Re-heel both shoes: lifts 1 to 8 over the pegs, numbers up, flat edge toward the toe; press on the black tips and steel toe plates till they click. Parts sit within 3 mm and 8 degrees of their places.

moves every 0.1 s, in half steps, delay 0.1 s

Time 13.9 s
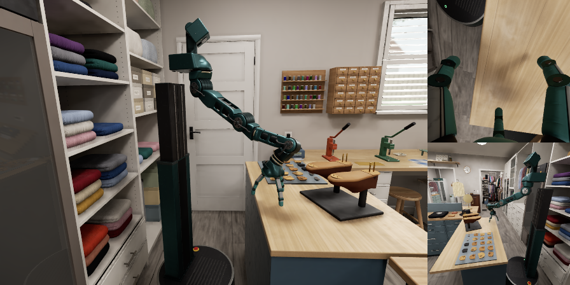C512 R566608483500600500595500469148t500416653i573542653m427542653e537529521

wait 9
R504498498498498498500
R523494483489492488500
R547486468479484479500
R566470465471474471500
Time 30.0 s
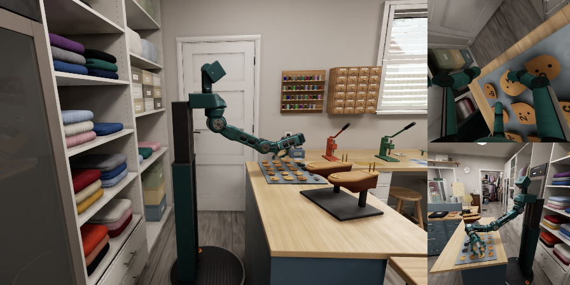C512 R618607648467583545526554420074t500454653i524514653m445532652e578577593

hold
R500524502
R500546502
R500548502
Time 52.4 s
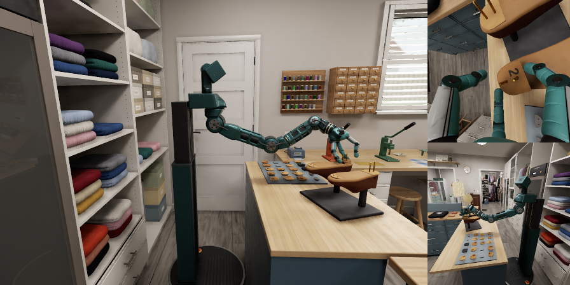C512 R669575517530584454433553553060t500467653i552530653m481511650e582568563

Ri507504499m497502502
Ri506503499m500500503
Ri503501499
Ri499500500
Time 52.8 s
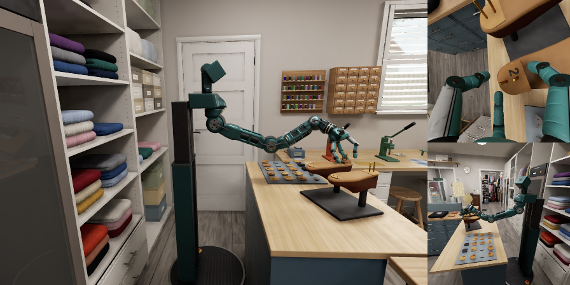C512 R669575517529584454433553553065t500473653i557533652m474515651e583567563

Ri496497500
R500502500i492496501
Ri490494501
Ri489494502
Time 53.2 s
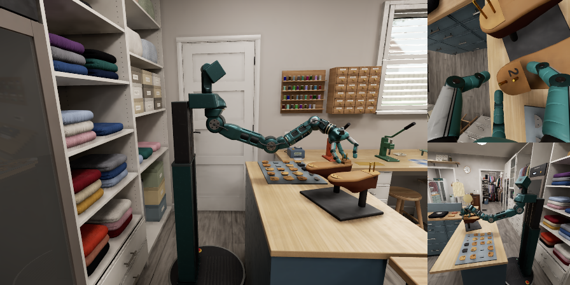C512 R668575517529584454433552553062t500473653i555532652m476514652e582568563

R502496500
R500470500i498499502
R497442497i504502501
R472428487500502498500i509505499
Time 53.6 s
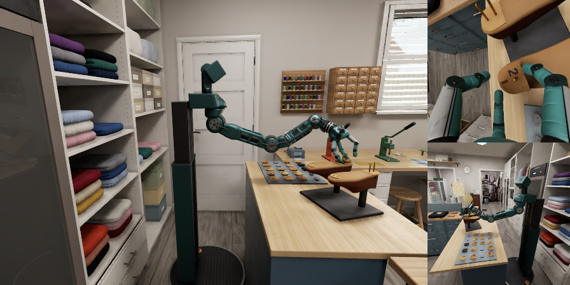C512 R668574517529584454433552553058t500473653i549528654m476514652e583566563

R442438474502506499500i508504498
R418466463505510497500i504502498
R408494456507512497500i500500499
R404516455509514498500
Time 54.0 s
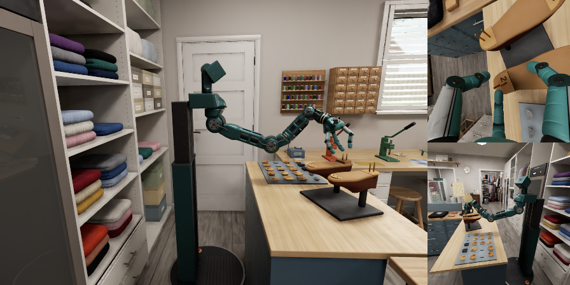C512 R656561511529584454437553557063t500473653i556532653m476514652e582566559

R401522457509516498500
R401524457507518497500
R401524457509520498500
R402524455509520498500
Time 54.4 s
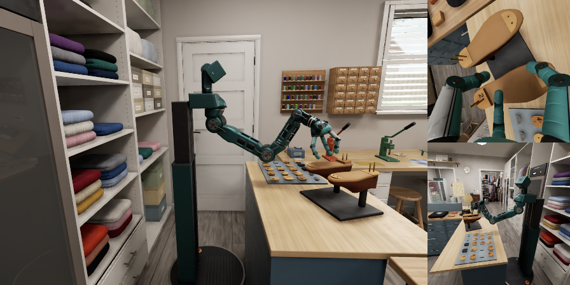C512 R635566502526586456445551566063t500473653i555532652m476514652e575578553

R402522455509520498500
R404524455511520496500
R403524457511522496500
R403528457511522496500
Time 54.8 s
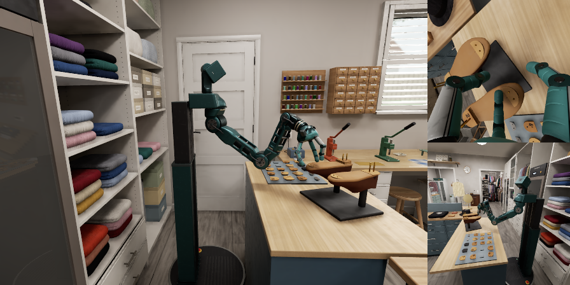C512 R615571493523588459457547577063t500473653i555532652m476514652e567585545

R405532458509520498500
R407536458509520498500
R407538458509520496500
R409538458509520496500
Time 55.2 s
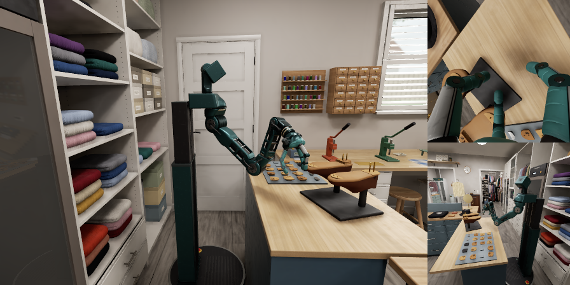C512 R594578484520590462471543586063t500473653i555532652m476514652e557592539

R407538458511520496500
R407536458509518496500
R407536460509518498500
R407538460509516498500
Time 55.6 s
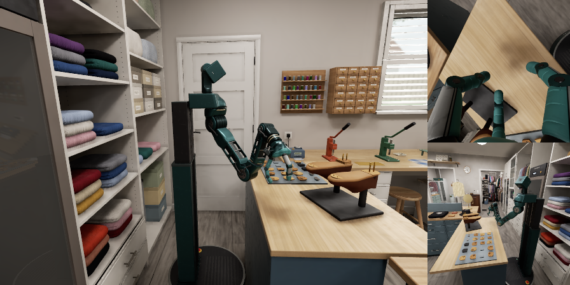C512 R575585475518592465484537591063t500473653i555532652m476514652e545598533

R407538460507516497500
R407536458505514497500
R409536458505512497500
R418532463504510499500
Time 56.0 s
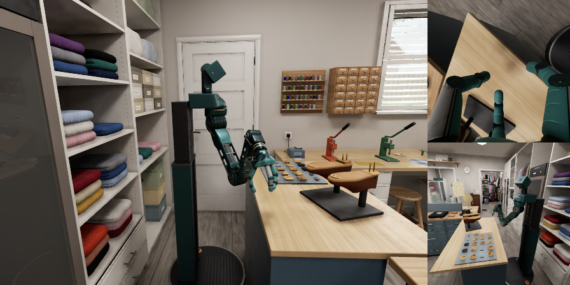C512 R557592468517593468494533594063t500473653i555532652m476514652e531603529

R433528472504508499500
R461516483
hold
hold
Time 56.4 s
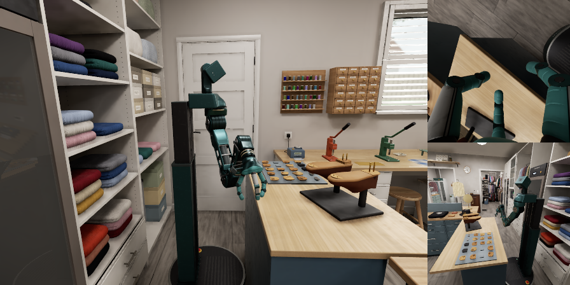C512 R543598462516594470499530595063t500473653i555532652m476514652e522605528

hold
hold
hold
R500490502e500490502
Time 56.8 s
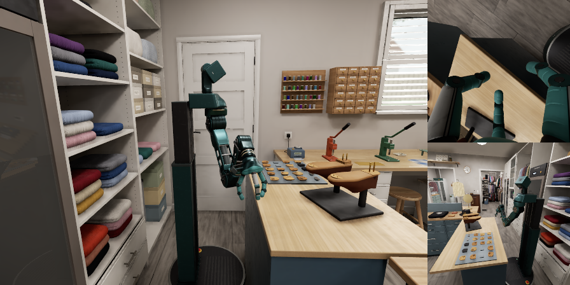C512 R543598462516594470499530595063t500473653i555532652m476514652e522605528

R500474502e500474502
R500458500e500460500
R500452500e503454497
R500454500e502456499
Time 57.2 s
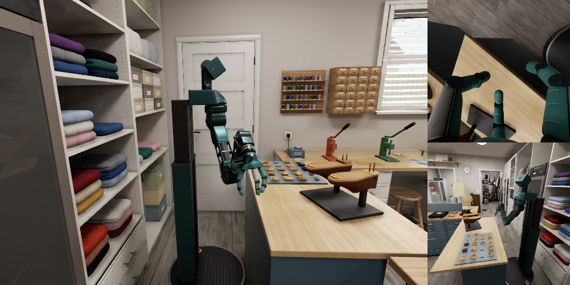C512 R543593462516594470499531595063t500473653i555532652m476514652e522601528

R500464500e499462504
R500480500e499478506
hold
hold
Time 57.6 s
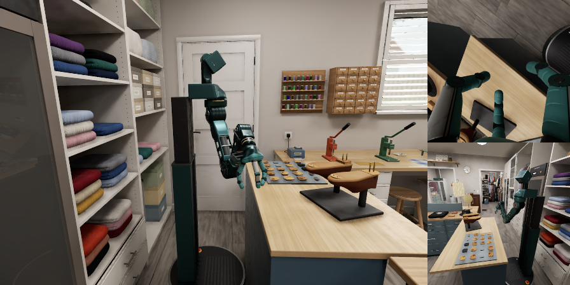C512 R543585462516594470499531595063t500473653i555532652m476514652e522593528

hold
hold
hold
B500500503
B500500508
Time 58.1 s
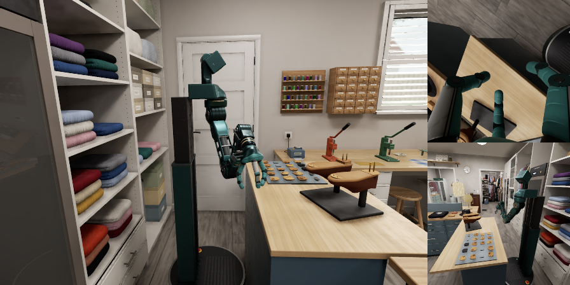C512 R543586462516594470499531595063t500473653i555532652m476514652e522593528

B499500516
B498500523
R502500500 B498500530
B498500536
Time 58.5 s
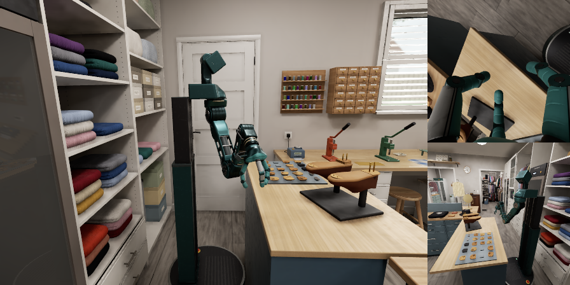C512 R548586464517594471496531595063t500473653i555532652m476514652e523593530

B497500543
R501500503 B496500549
B496500555
B496500560
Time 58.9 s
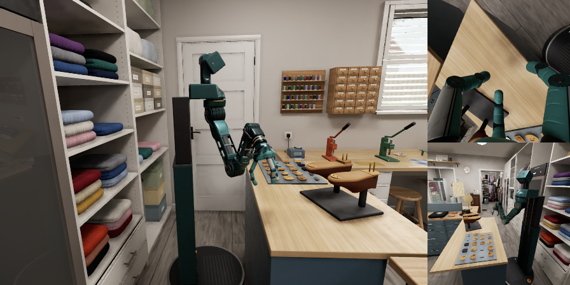C512 R562586475521594473482531594063t500473653i555532652m476514652e528593535

B496500565
R502500501 B496500570
B495500573
B494500577
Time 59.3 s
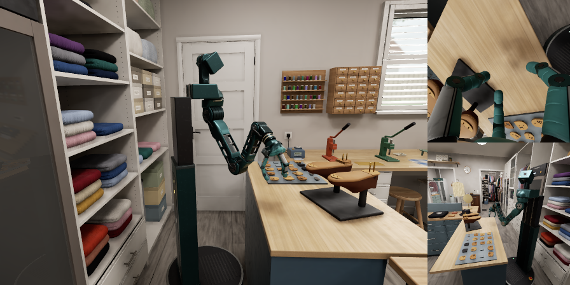C512 R576586489525594477467531589063t500473653i555532652m476514652e533593544

B494500580
B495500584
B494499586
B494499587
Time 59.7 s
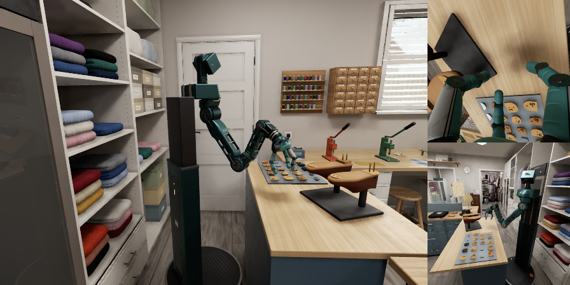C512 R594586516530594485445530578063t500473653i555532652m476514652e537593556

B494499588
B494499587
B494499588
B494499587
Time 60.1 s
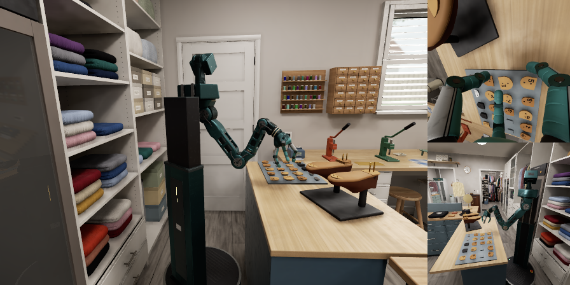C512 R603586546533594493427530561063t500473653i555532652m476514652e538593570

B494499585
B494499583
B495499580
B495499577
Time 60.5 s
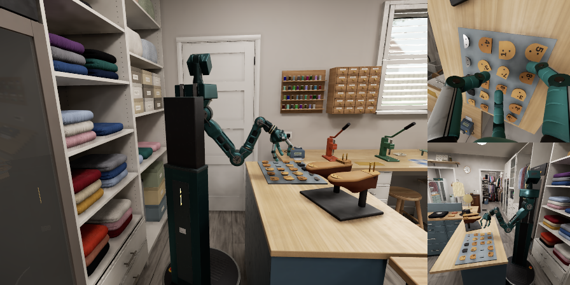C512 R605586576534594501414531541063t500473653i555532652m476514652e536593584

B495499573
B495499569
B496499564
B496500559
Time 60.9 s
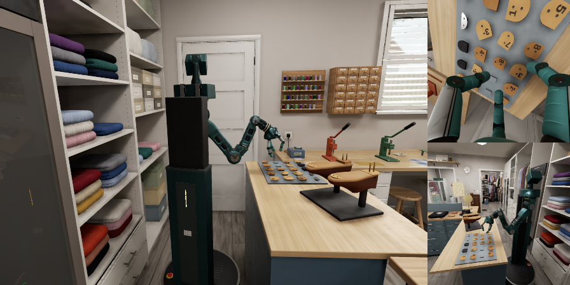C512 R600586601533594508407531522063t500473653i555532652m476514652e531593595

B497500553
B497500548
R500500498 B497500542
B498500536
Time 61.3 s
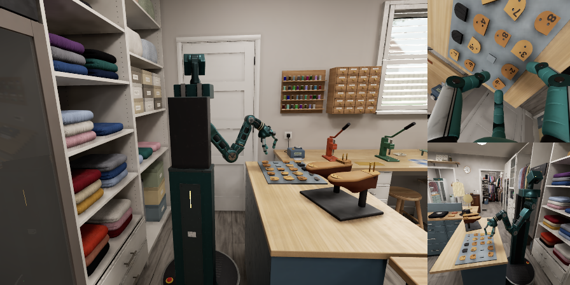C512 R594586619531594513405531508063t500473653i555532652m476514652e526593602

B498500529
B499500522
B499500514
R502500498 B500500507
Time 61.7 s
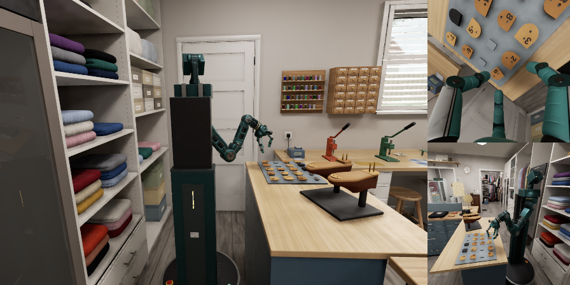C512 R589586627530594516405531500063t500473653i555532652m476514652e523593606

B505500502
B517500500
B533500500
B546500501
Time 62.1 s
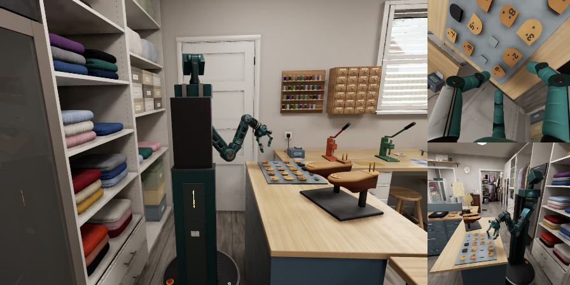C512 R589585629530594516405530500063t500473653i555532652m476514652e523593609

R499502514 B554500501
B555500501
B548500501
B535500501
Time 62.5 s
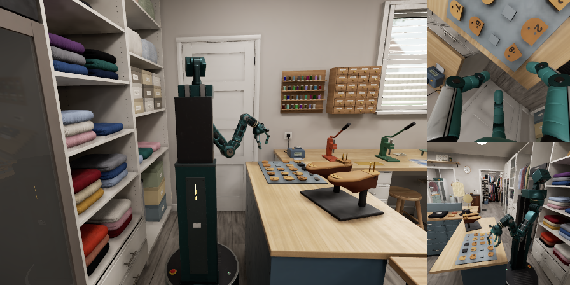C512 R590586652530594516405531500063t500473653i555532652m476514652e524593630

B519500501
B505500498
B500500493
B500500485
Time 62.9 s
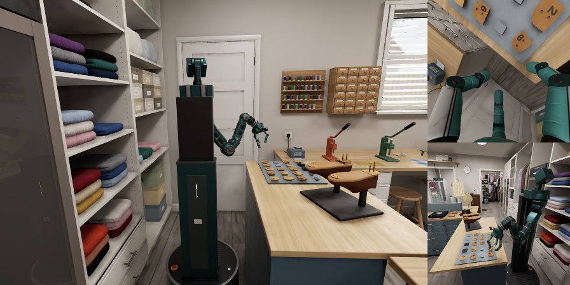C512 R591586662530594516405531499063t500473653i555532652m476514652e524593640

B501500477
R501502504 B502500470
B503500464
B503500458
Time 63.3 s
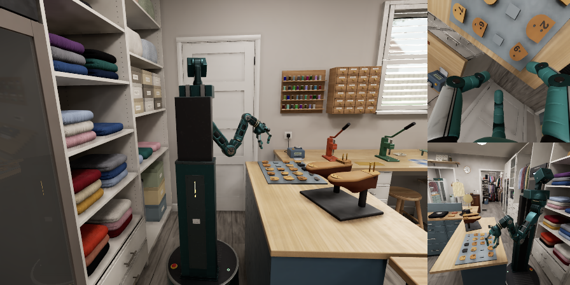C512 R594585655531594514405531505063t500473653i555532652m476514652e526593637

B503500452
B503500446
B504500441
R500500500 B504500437
